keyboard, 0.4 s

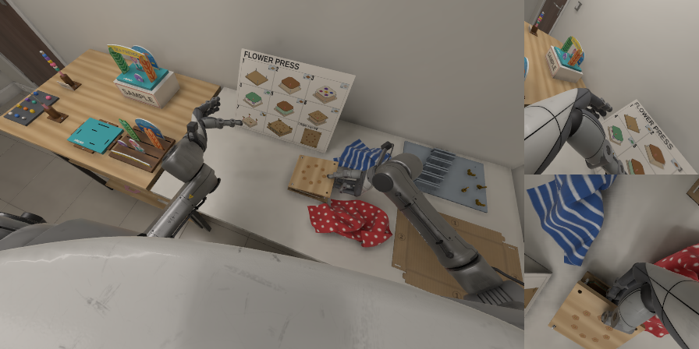R 250 678 346, -84 43 33, 40 90 -16, 9, tips 16 36 134, 26 62 135, 7 62 135, -11 47 60. L -110 486 484, 76 23 61, 64 -10 -76, 104, tips 9 10 133, 25 -112 135, 6 -113 135, -11 -113 131. Base. Camera 735, 0 88 47, 100 0 0

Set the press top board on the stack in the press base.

R> d5 f5 s1 k4 l8 z11 thumb -1 -2 1 index 0 4 0 middle 0 8 0 ring 0 -4 10
